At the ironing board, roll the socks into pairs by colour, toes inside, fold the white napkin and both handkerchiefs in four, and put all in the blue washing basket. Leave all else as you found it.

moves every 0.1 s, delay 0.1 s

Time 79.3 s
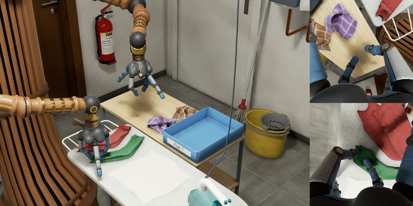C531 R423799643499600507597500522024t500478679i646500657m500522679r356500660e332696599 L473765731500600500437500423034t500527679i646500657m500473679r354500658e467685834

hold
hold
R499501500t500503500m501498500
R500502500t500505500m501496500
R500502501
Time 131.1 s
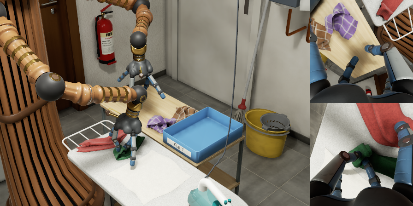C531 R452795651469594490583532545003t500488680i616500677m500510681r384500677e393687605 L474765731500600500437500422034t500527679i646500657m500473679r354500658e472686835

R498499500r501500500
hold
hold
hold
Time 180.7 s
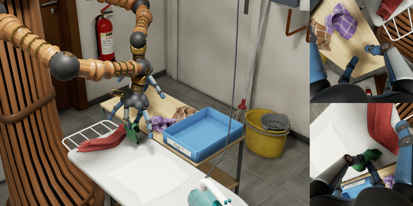C531 R463772665476594475553534577006t500500676i616500676m500526675r384500676e410666614 L473765731500600500437500422034t500527679i646500657m500473679r354500658e472686835

R503480506494499504500e516489519
R501485503496500503500
R499490501497500502500
hold
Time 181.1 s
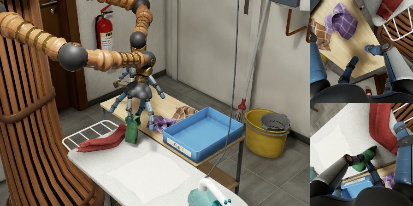C531 R464765667472591469551542575006t500500676i616500677m500525675r384500677e415663619 L473765731500600500437500422034t500527679i646500657m500473679r354500658e472687834

hold
hold
hold
R499499500
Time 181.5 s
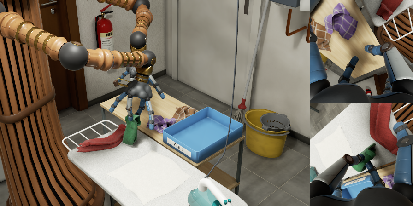C531 R464765667472591469551542575006t500500676i616500677m500525675r384500677e415663620 L473765731500600500437500422034t500527679i646500657m500473679r354500658e472687834

hold
hold
hold
hold
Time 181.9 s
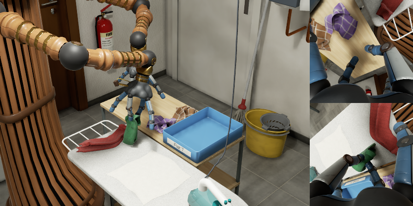C531 R464765667472591469551542575006t500500676i616500677m500525675r384500677e415663620 L473765731500600500437500422034t500527679i646500657m500473679r354500658e472687835

hold
R500499502501500499500 L499499502
R502499504502500498500 L499499504
R504499507505501496500 L499499507
R507499511508502494500 L499498511
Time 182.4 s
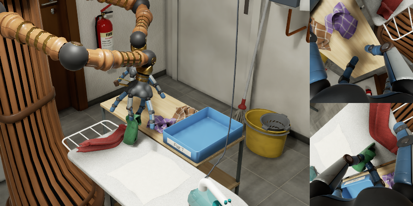C531 R465765668473592471552539576006t500500676i616500677m500525675r384500677e414663619 L474765732500600500437500423034t500527679i646500657m500473679r354500658e471686836

R509499511509502493500 L499498513
R509499511510502492500 L500498515
R508499511511502491500e488504485 L500498516
R506500510511502491500 L500498516
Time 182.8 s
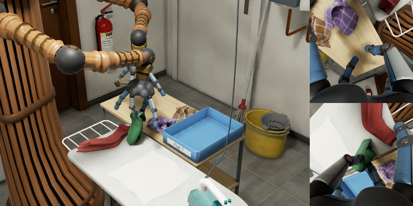C531 R470765674483597485558522579006t500500676i616500677m500526675r384500677e410665613 L474765739500600500437500423034t500527679i646500657m500473679r354500658e468684843

R505500508511502491500 L500499515
R504500506512502491500 L500499516e494493512
R502500503512502491500 L500498516e495491511
R500501502511503491500 L500498516
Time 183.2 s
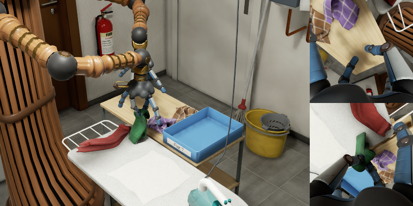C531 R474765678496600501562501579006t500500676i616500677m500526676r384500677e402669605 L475764746500600500437500422034t500527679i646500657m500473679r354500658e465681850

R500501501510503492500 L500498515
R499503500509502493500 L500498516
R497509498 L500498516
R496516497502500498500 L500498516
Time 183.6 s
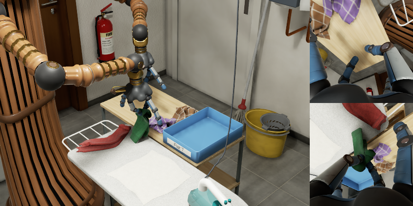C531 R474767679508599515563484576006t500501676i616500677m500526676r384500677e393675599 L476764753500600500437500423034t500527679i646500657m500473679r354500658e460679856

R496518497500500500500e498508502 L501499517
R495517495498500501500e502504504 L500499516
R494516494497500502500 L500498515
R493515494497500503500 L500498515
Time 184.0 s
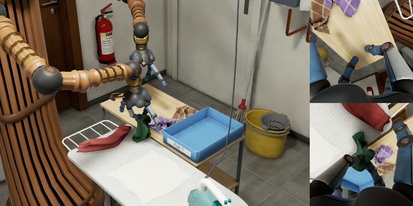C531 R473775677507599513563485576006t500501676i616500677m500526676r384500677e393678600 L476764760500600500437500423034t500527679i646500657m500473679r354500658e455677862

R492513493496500503500 L500498516
R492513492495499503500 L500498516e493491510
R491513491495499503500 L499498516
R491512490496500503500 L500498516
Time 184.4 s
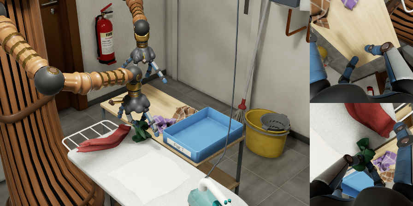C531 R470781674502600507563493577006t500501676i616500677m500526676r384500677e394680602 L477763767500600500437500423034t500527679i646500657m500473679r354500658e450673867

R490511489496500503500 L500498516
R489511488496500503500e504499503 L500498515
R489509489496500503500m500472484 L499498513
R490507490497500503500 L499499512
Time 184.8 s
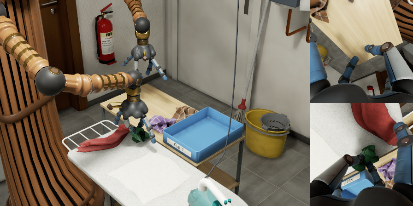C531 R466787669497600501564501577006t500501676i616500677m500526676r384500677e395679602 L478763774500600500437500423034t500527679i646500657m500473679r354500658e445671872

R492505493498500502500 L500499509
R495502495498500501500 L500499505
R497500497
R498500499
